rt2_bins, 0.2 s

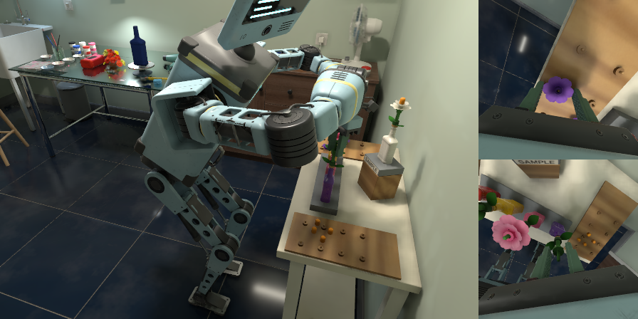R 452 -121 991, 0 -2 -100, 65 -76 1, 28. L 487 304 808, 1 0 -100, 24 -97 0, 56. Base. Camera 429 -973 1479, -25 80 -55, 95 31 1

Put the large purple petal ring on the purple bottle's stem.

0 128 128 137 128 128 128 190 128 128 138 128 128 128 134 128 128 128
